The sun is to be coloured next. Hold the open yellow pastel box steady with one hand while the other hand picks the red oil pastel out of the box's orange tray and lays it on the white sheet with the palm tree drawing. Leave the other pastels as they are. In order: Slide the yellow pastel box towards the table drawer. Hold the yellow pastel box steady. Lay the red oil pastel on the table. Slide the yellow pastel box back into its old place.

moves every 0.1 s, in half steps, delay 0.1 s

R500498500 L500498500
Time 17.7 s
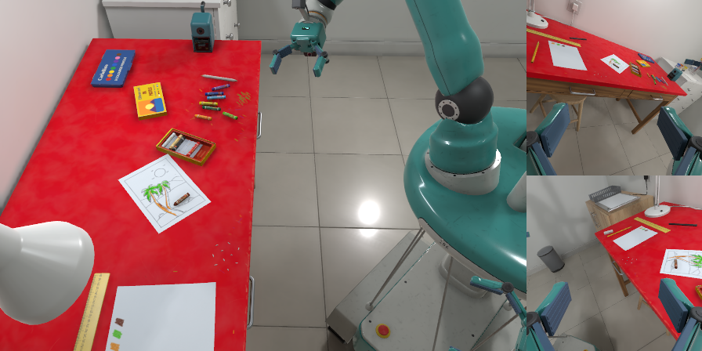C551 R521645444464527411412523542096e571577456 L575653305417519552541456580096e658579284

R491504501502502499500 L495500503
R479512502506508498500 L486506507498500501500
R466520504509514496500 L473512511497502502500
R456526506514522493500 L464516515495502503500
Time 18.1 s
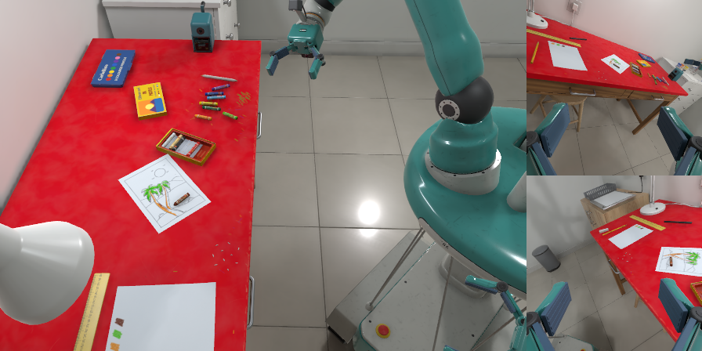C551 R517647444460531414415522548096e570577455 L572655307417519553542458580096e654581283

R447534507515528490500 L453522520493502504500
R441538509517530489500 L445526525492504506500
R436540509518532488500 L437530525493504507500
R433540509517534486500 L436532526491504508500
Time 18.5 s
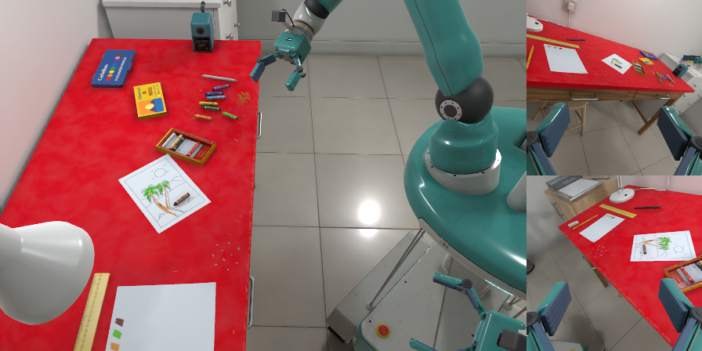C551 R506655445448542426427522564096e569576454 L562660311418518554545463581096e646585282

R433542509514534485500 L436532526490504507500
R432542510514534485500 L436530526490504507500
R432544510514534485500 L434530528490504507500
R432542510514534485500 L434532528490504507500
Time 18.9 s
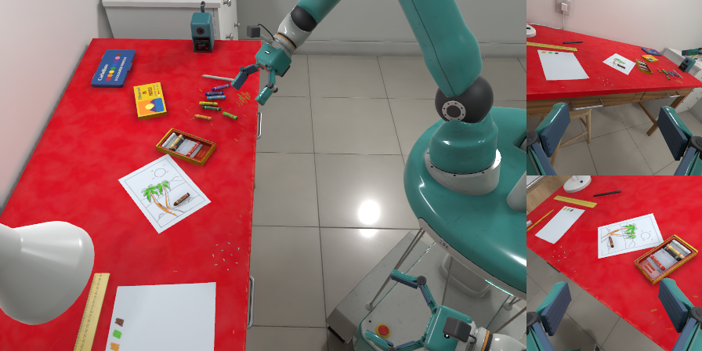C551 R489665447437557448450521584096e565577451 L546668317419518556550472582096e629595284

R430542511514534485500 L434532528493502507500
R430544511513534487500 L436532526493502507500
R432544510513536487500 L436530526490504507500
R433542509513536487500 L436530526490504507500
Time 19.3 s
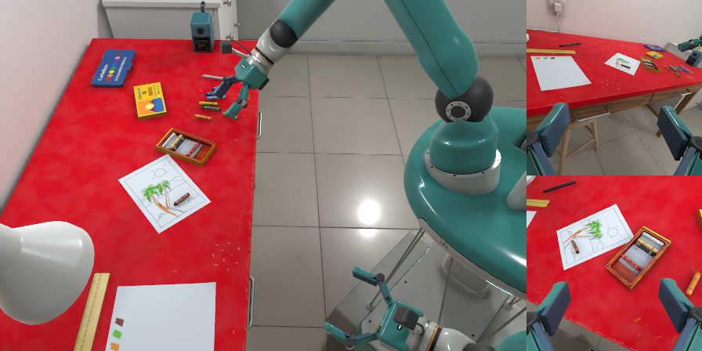C551 R474676449433568470474517595096e557581448 L531675323420517557554480582096e617604289

R433540509512536489500 L434530528490504507500
R433540512512536489500 L433532526490502507500
R435540510510536491500 L433532526491502508500
R436536509510536491500 L436532526491504508500
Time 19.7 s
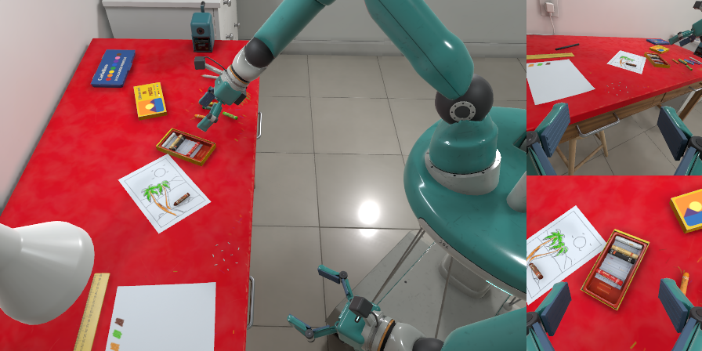C551 R462684450434575491498510599096e550587446 L518682328421517558557487581096e609612293

R438536508509536492500 L437530525492504506500
R436534509508538494500 L437528525492502506500
R440532511508538494500 L444526524492502506500
R445528511508534497500 L450524519492502506500
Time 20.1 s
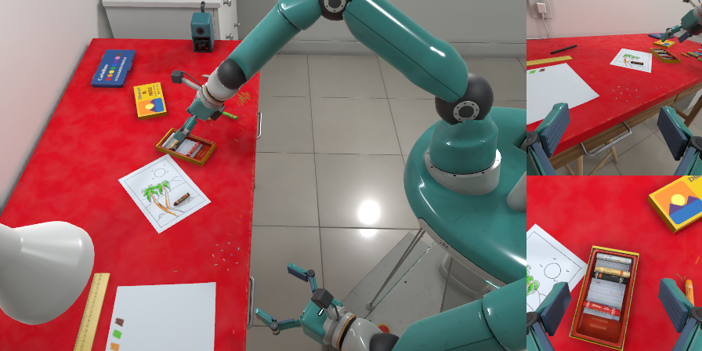C551 R448694452440579515528503596096e537600439 L503690334422517560561496579096e599628302

R454522507506528501500 L461518514
R463516506504522502500 L472510512498500504500
R476508504504512502500 L485504506
R489502502503504501500 L494500502498500501500
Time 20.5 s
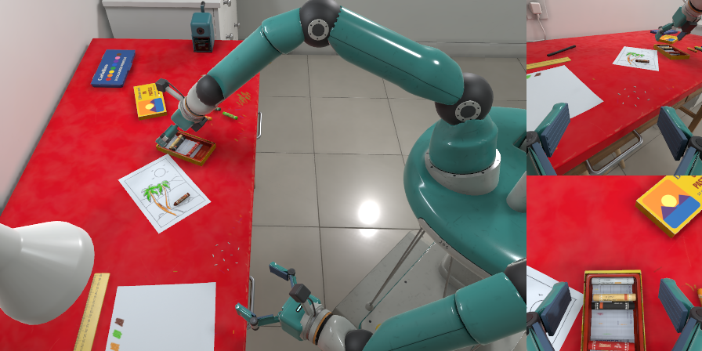C551 R440698453443578527543500590096e532609435 L497693337422517561561500579096e596635306

R498498501
hold
hold
hold
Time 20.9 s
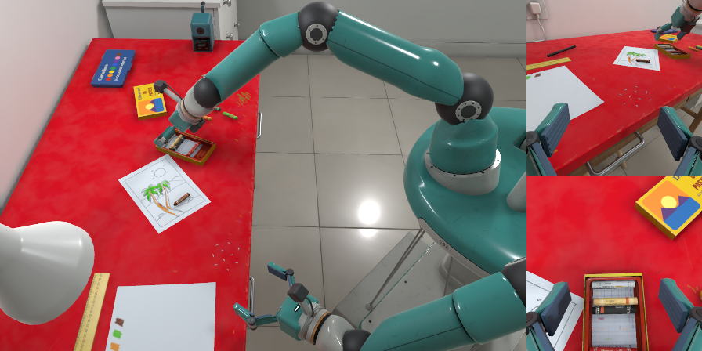C551 R439698453444578528543500590096e531610435 L496693337422517561561500579096e596636307

R501496502
R501494502 L500494500
hold
R501496502
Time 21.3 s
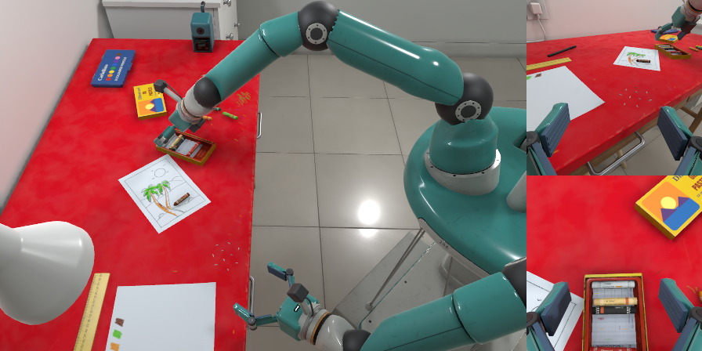C551 R440698453443578528543500590096e531610435 L496693337422517560561500579096e596636307

L503498501
hold
R500500500
R499516498498502501500
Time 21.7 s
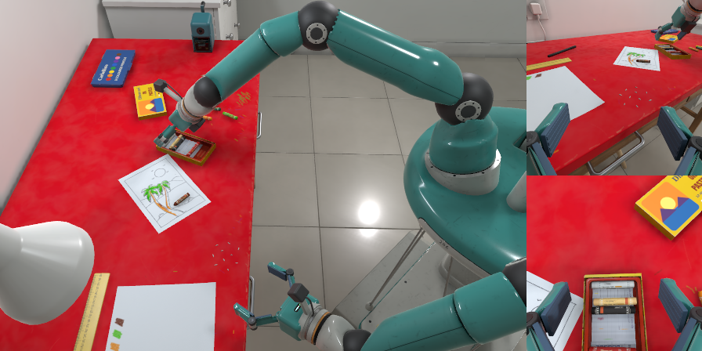C551 R440698453443578528543500590096e531610435 L497693337422517560561500579096e596635307

R499530498
R500530500
R500520500
R502510499
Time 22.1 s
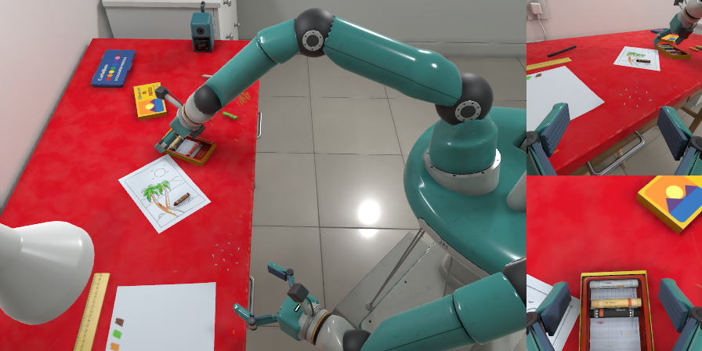C551 R439704453444578528544500590096e529615435 L497693337422517560561500579096e596635307

R500504500
hold
hold
R503496501500500500477
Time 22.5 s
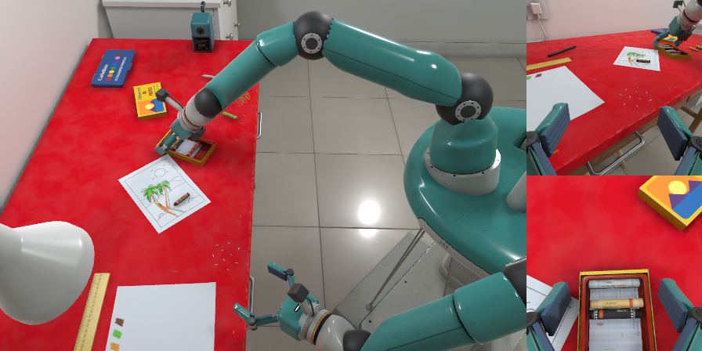C551 R439705453443578528544500590096e529615434 L497693337422517560561500579096e596635307

hold
hold
hold
hold
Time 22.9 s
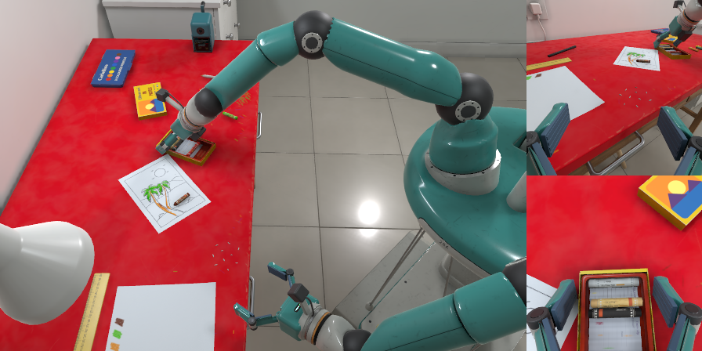C551 R439705453444578528544500590079e529615435 L497693337422517560561500579096e596635307

hold
hold
R500498500500500500495
hold
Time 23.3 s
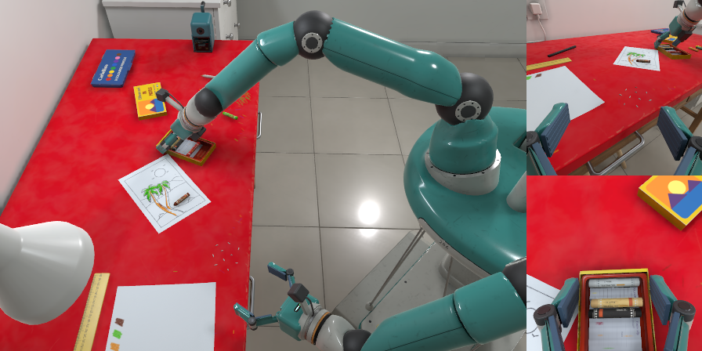C551 R439705453444578528544500590078e529615435 L497693337422517560561500579096e596635307

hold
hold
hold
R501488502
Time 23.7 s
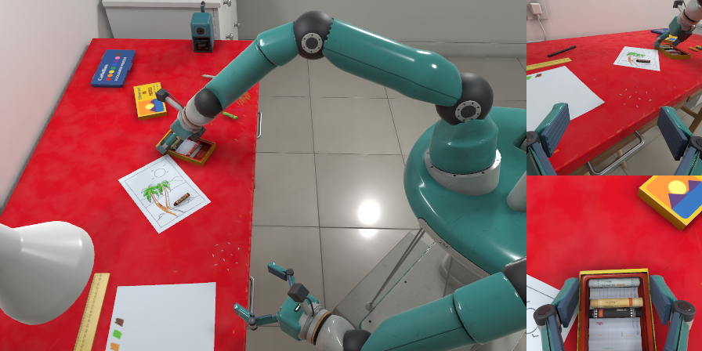C551 R439705453444578528544500590078e529615434 L497693337422517560561500579096e596635307

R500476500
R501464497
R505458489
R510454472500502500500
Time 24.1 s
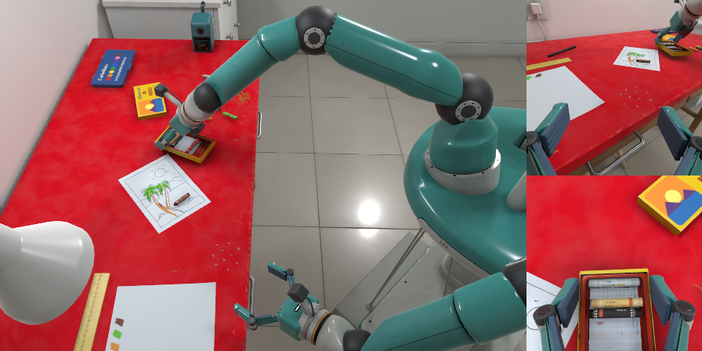C551 R439700452443578528544500590078e530612434 L497693337422517560561500579096e596635307

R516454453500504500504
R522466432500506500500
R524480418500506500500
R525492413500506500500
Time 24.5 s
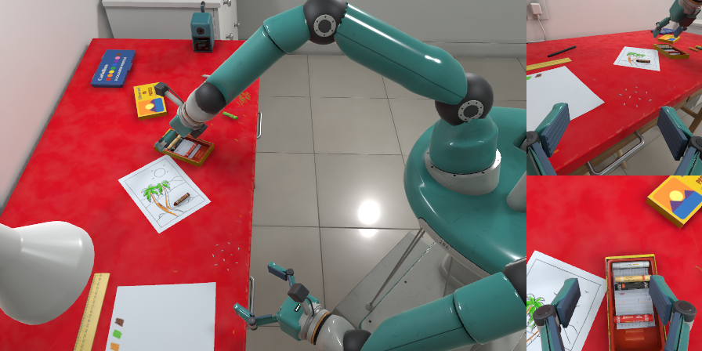C551 R443692440444578529547501588078e532604430 L497693337422517560561500579096e596635307

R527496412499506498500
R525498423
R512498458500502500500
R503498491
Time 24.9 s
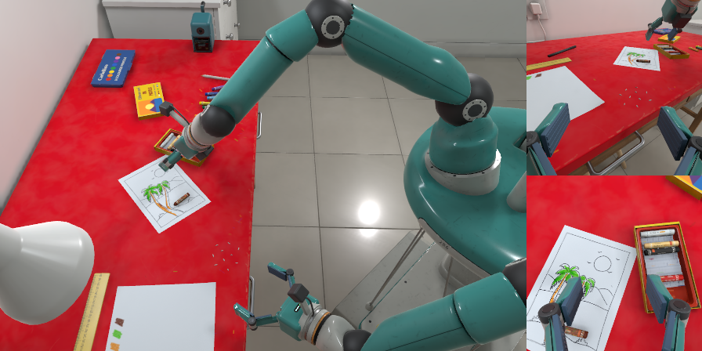C551 R448692423445578531550501587073e533600421 L497693336422517560561500579096e596635307

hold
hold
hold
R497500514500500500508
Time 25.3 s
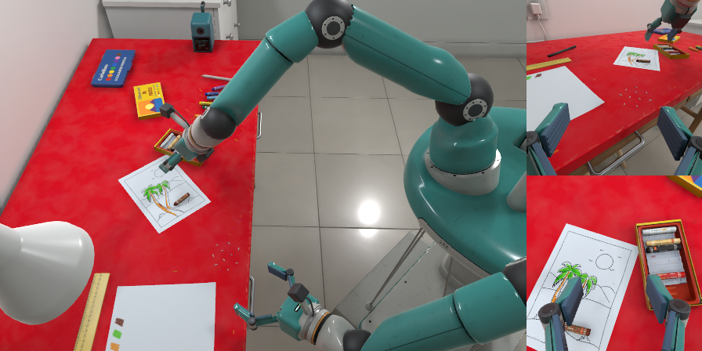C551 R448692423445578531550500587073e533600421 L497693337422517560561500579096e596635307

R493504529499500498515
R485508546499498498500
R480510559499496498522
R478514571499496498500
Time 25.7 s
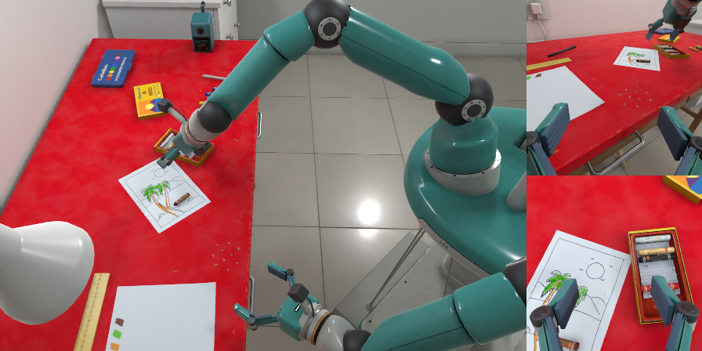C551 R445694432446579530549500587093e532603425 L497693337422517560561500579096e596635307

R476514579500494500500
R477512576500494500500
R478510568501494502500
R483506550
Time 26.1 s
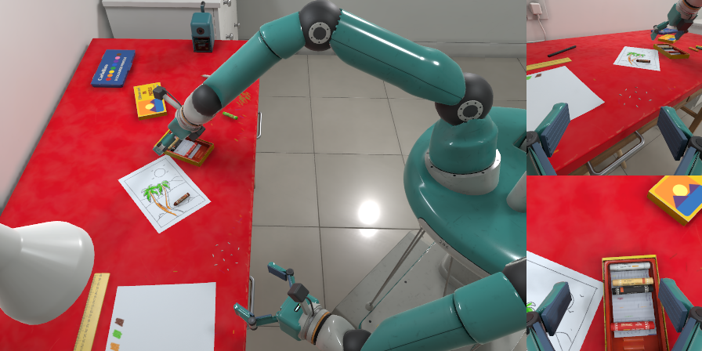C551 R440697448445579528545500589095e530609432 L497693337422517560561500579096e596635307

R489504534502498503500
R493500519
hold
hold
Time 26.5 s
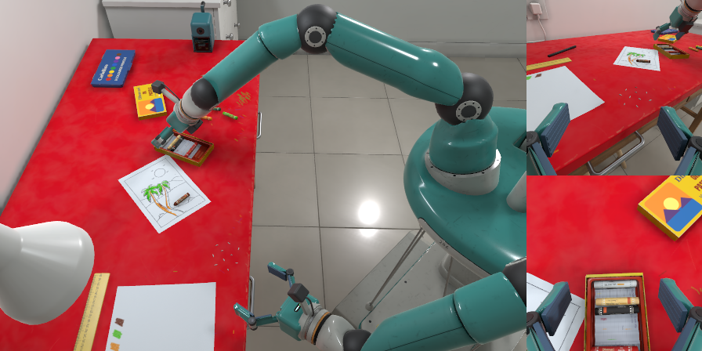C551 R438698452444578528545500590095e530611434 L497693337422517560561500579096e596635307

hold
hold
R500514500500498500500
R500530500
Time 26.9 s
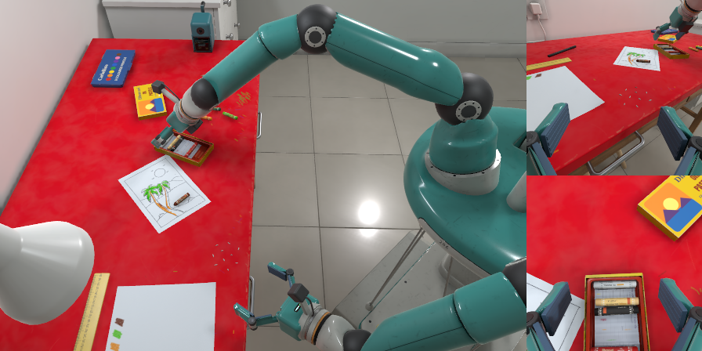C551 R438698452443578528544500590095e530611434 L497693337422517560561500579096e596635307

R500530500
R500520500
R502510499498500501500
R501504502
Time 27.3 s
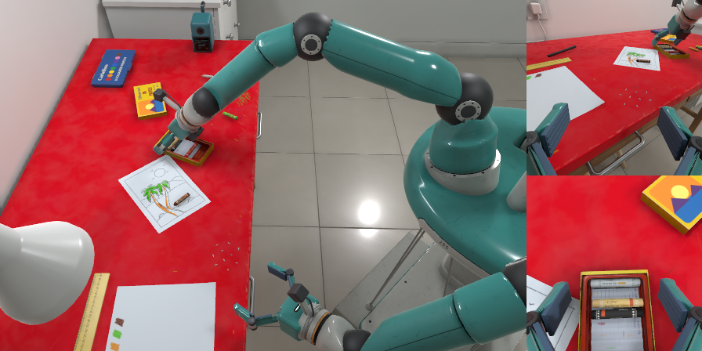C551 R438705452443578527544500590095e529616434 L497693337422517560561500579096e596635307

R501500502
hold
R502498499500500500475
hold
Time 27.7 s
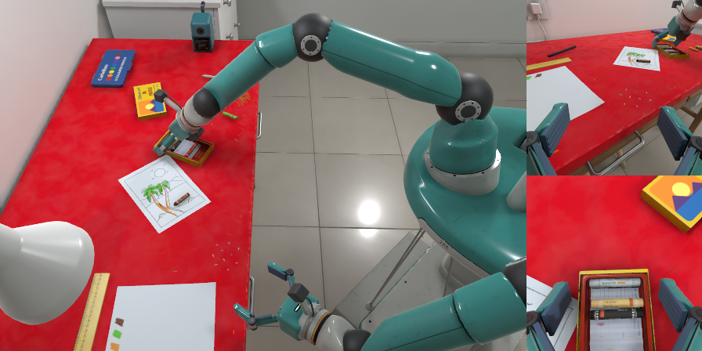C551 R438705452443578527544500590095e529616434 L497693337422517560561500579096e596635307

hold
hold
hold
hold
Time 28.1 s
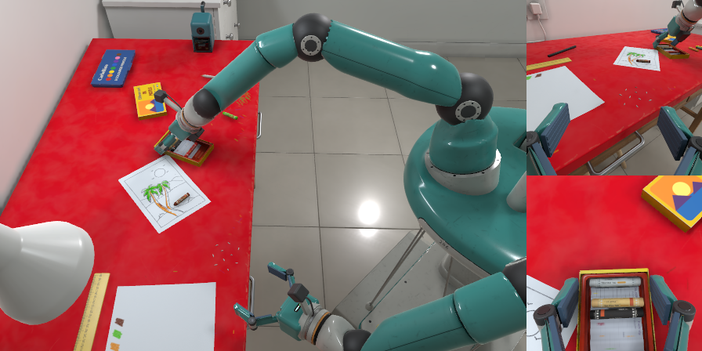C551 R438705452443578527544500590078e528616434 L497693337422517560561500579096e596635307

hold
hold
R500486500500500500504
R500476500
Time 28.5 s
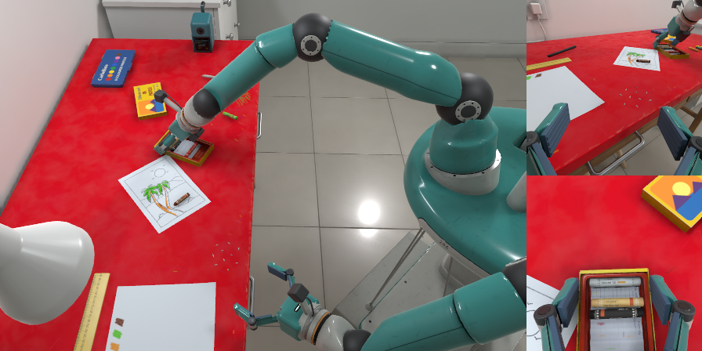C551 R438705452443578527544500590077e529616434 L497693337422517560561500579096e596635307

R502466496
R506458491
R511454473
R516454453500502500500
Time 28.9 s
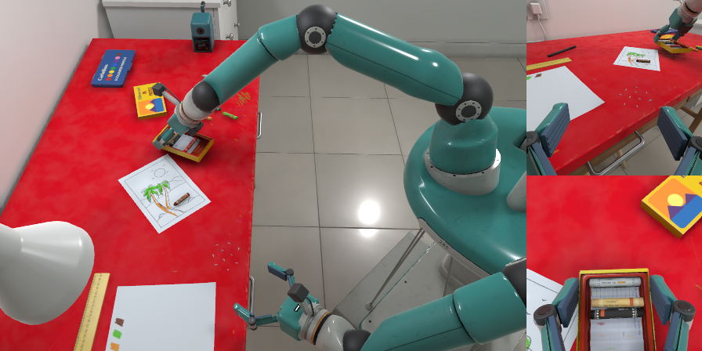C551 R439697449443578527544500590077e531609433 L497693337422517560561500579096e596635307

R521466431499506498500
R524478418499506498500
R528490413500506500500
R530496412500506500500
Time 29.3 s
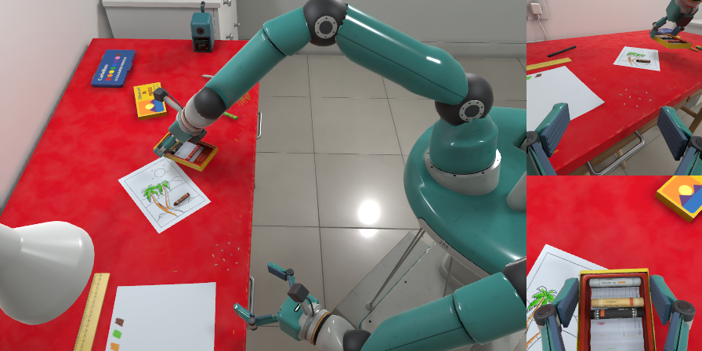C551 R444692433444578529547500588077e532602425 L497693337422517560561500579096e596635307

R530498412500506500500
R528498413500506500500
R528498413
R528498413499504498500
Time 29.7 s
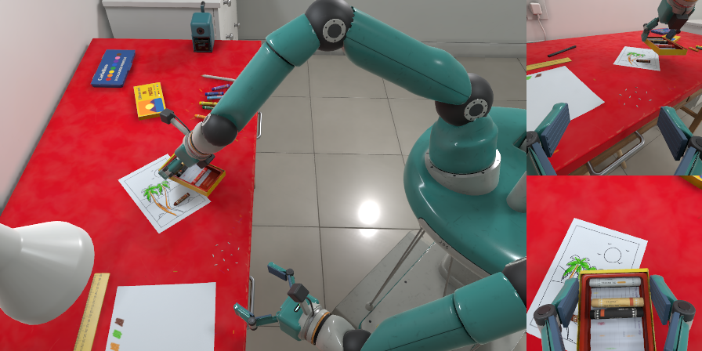C551 R451692414445578532551500586077e533599416 L497693337422517560561500579096e596635307

R528498413499506498500
R528498413500506500500
R527498412500506500500
R529498411500506500500
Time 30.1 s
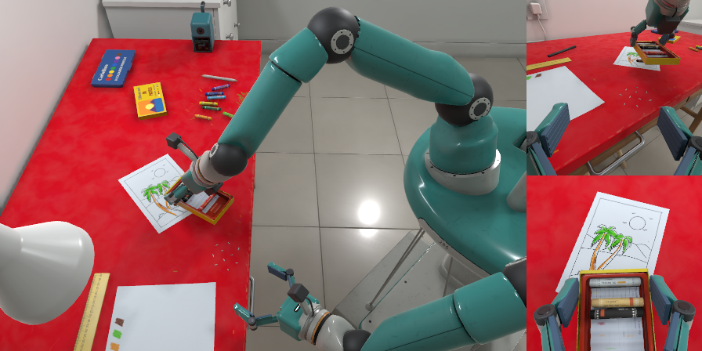C551 R456692397447578534554501584077e533599408 L497693337422517560561500579096e596635307

R528496413500506500500
R528498413500506500500
R528496413500506500500
R528498413500504500500
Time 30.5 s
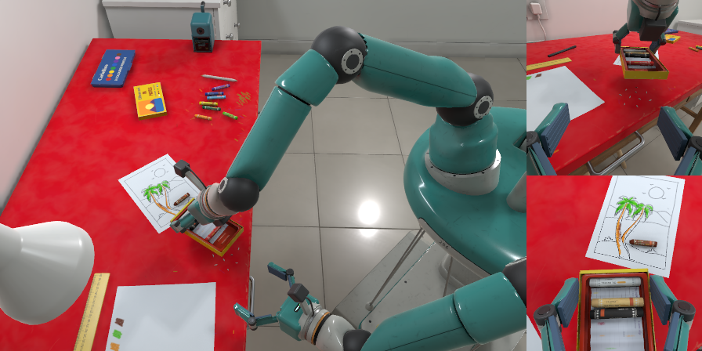C551 R463692376449578537558500581077e534601392 L497693337422517560561500579096e596635307

R525496423500504500500
R522496432500504500500
R517498447
R514498464500502500500
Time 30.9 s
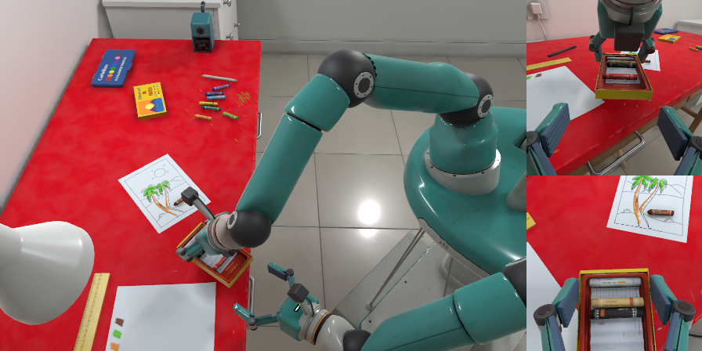C551 R468692361450578538560500580077e536605382 L497693336422517560561500579096e596635307

R508496483
R502496496
R500498500497500499500
hold
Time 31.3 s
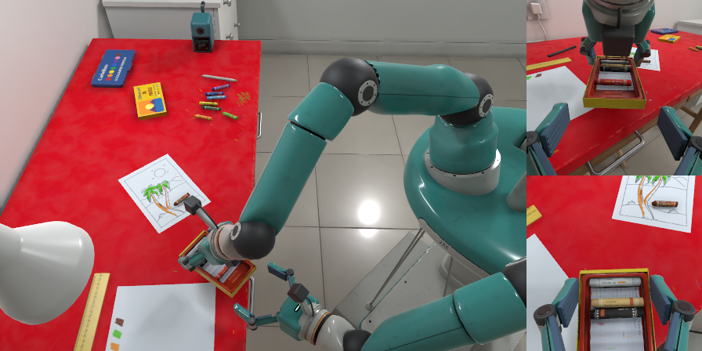C551 R468692358450578538561500579077e537605381 L497693337422517560561500579096e596635307

R501496502500500500500
L499498503
L491500508
L482504517
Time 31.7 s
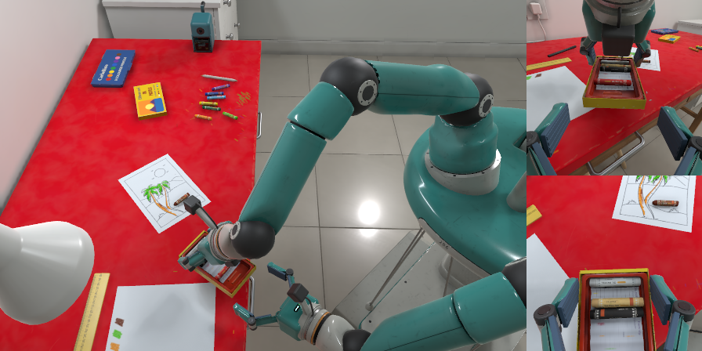C551 R468692358450578538561500579077e537605381 L496693337422517560561500579096e596636307

L474506522
L471506525
L476502521
L484500516
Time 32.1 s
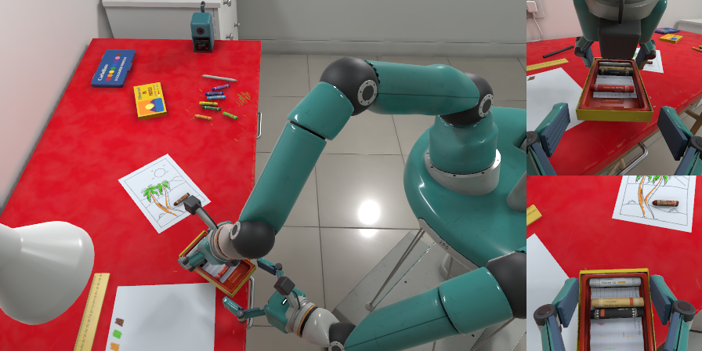C551 R468692358450578538561500579077e537605381 L490695342422517561562500579096e594643313

L491498508
hold
hold
L503498501500500500475
hold
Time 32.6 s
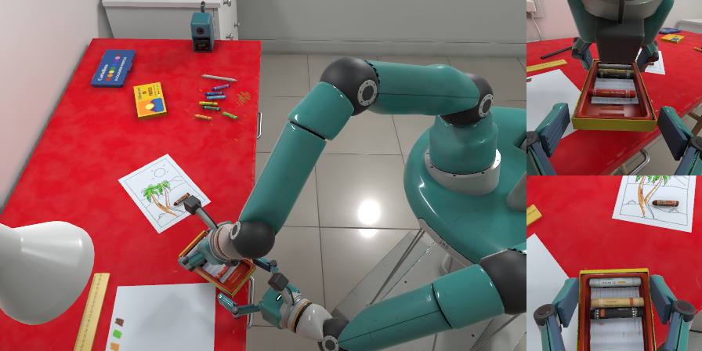C551 R468692358450578538561500579077e537605381 L489695343422517561561500579096e593644314

L500496500
L500496500
hold
hold
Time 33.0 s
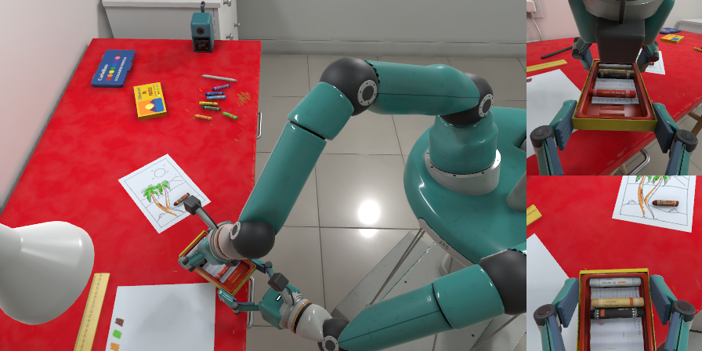C551 R468692358450578538561500579077e537605381 L489695343422517561562500579078e593645314

hold
hold
R500496500500500500518
R500494500 L501496502500500500504
R500480500498498501500
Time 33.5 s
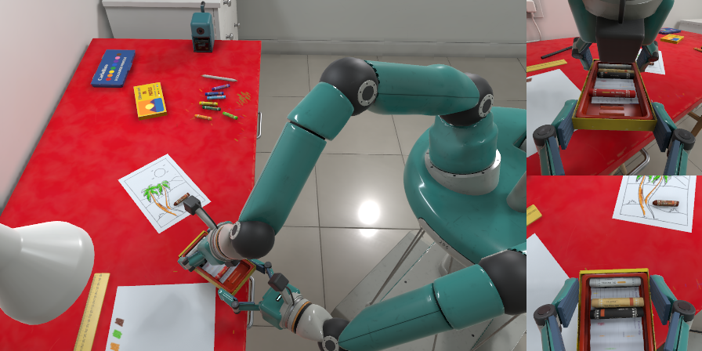C551 R468692358450578538561500579078e537605381 L489695343422517561561500579078e593645314

R503466501497496502500
R506466498496490498500
R507474496494482492500
R508484494494474487500
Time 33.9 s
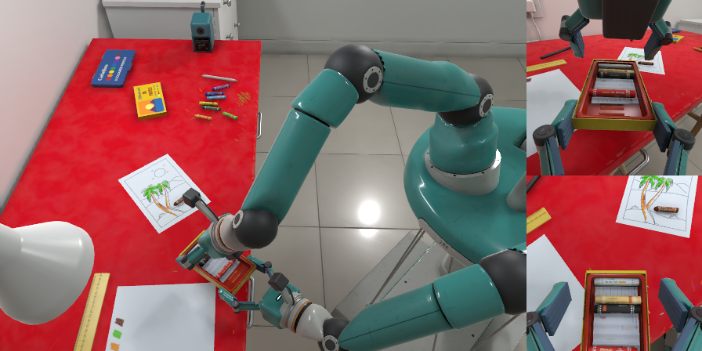C551 R469686357449580532554501584096e539599384 L489695343422518561562500579078e593645314

R509490496494468485500
R511492495494466485500
R508492494493466486493
R510494493492464488500
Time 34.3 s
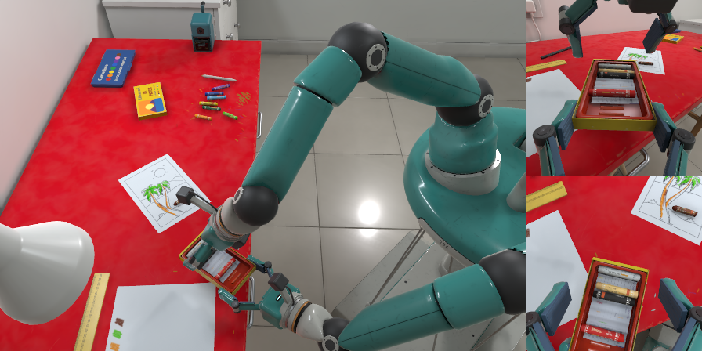C551 R471685356452586518535500594096e540595389 L489695343422518561562500579078e593645314

R513494494493464490484
R513494494493464493500
R510492493491464494482
R512494492491464497500
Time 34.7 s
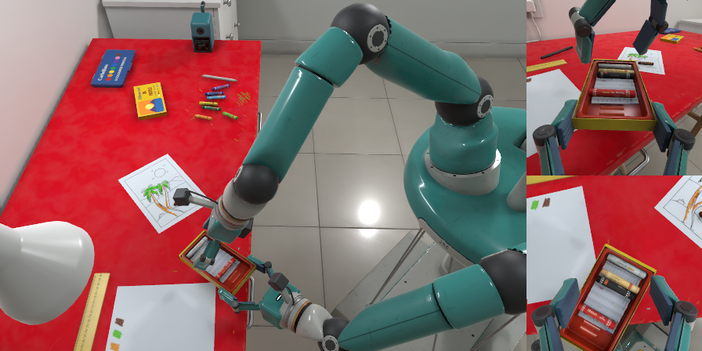C551 R473684355455589501509503600078e541590395 L489695343422518561562500579078e593645314

R513496494492464498488
R513496494491464501500
R512494492491464504487
R513494491492464506500
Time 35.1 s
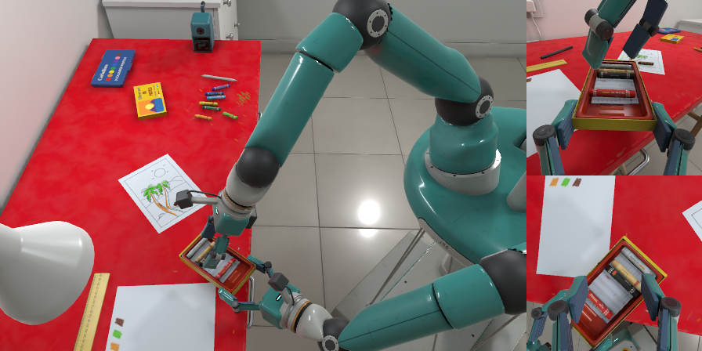C551 R475684353457589483482510598060e542587400 L489695343422518561562500579078e593645314

R514496493492464506488
R513496494491464508500
R512494492492466513487
R511496495493472512500
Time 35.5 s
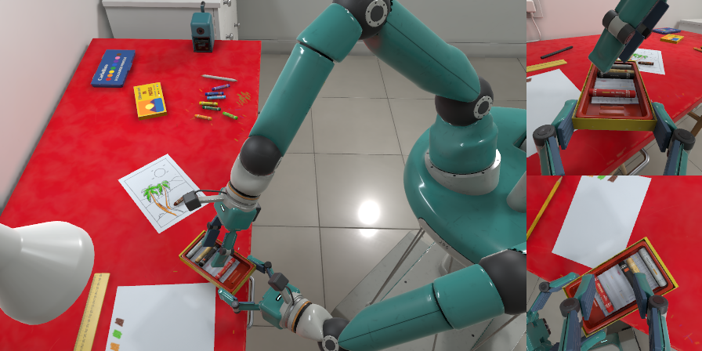C551 R478683351459584465454514588039e542585406 L489695343422518561562500579078e593645314

R509496496495480511500
R509498496497484509500
R510498493497484509491
R505496497497488509500
